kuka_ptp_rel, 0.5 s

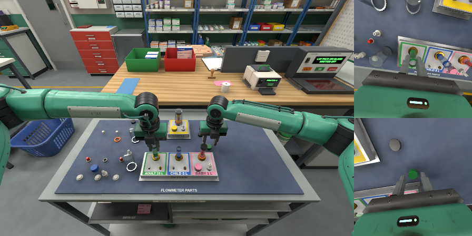R joints 80 38 -88 104 81 -88 66, 562 -154 51, -1 0 -100, -1 -100 0, 42. L joints 96 34 -99 117 -89 82 -97, 487 92 113, 1 0 -100, 0 -100 0, 19. Torso joints 579. Base. Head 0 41. Camera 140 0 578, 75 0 -66, 0 -100 0

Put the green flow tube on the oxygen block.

L: PTP_REL {A1 -1.59, A2 -0.24, A3 -1.00, A4 -0.27, A5 -2.00, A6 -1.10, A7 0.20}
L: GRIP(14.5)
